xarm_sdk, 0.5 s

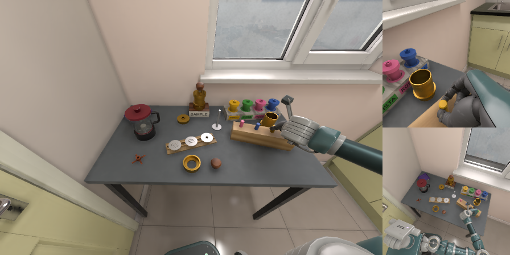R 454 -491 104, 63 2 -77, 2 -100 -1, 2, tips 15 34 123, 17 60 125, 6 43 68, -10 40 61, -21 40 55. Base. Head -13 44. Camera 131 -24 515, 70 -16 -70, -22 -97 0
arm.set_servo_cartesian([454.4, -491.2, 104.5, -179.5, -39.4, 0.7])
arm.set_gripper_position(21)
arm.move_thumb(14.7, 34.2, 123.4)
arm.move_index(16.9, 59.6, 124.9)
arm.move_middle(6.3, 43.5, 68.1)
arm.move_ring(-9.7, 40.3, 60.7)
arm.move_little(-20.8, 40.2, 55.1)
base.move(0.0, 0.0, 0.0)
head.move(-12.9, 44.0)

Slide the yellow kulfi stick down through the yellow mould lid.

arm.set_servo_cartesian([453.1, -491.6, 168.9, -179.6, -39.5, 0.7])
arm.set_gripper_position(0)
arm.move_thumb(17.1, 43.5, 120.8)
arm.move_index(16.7, 50.4, 121.7)
arm.move_middle(6.4, 44.6, 63.4)
arm.move_ring(-9.6, 41.3, 57.1)
arm.move_little(-20.9, 40.3, 52.5)
base.move(0.1, 0.0, 0.0)
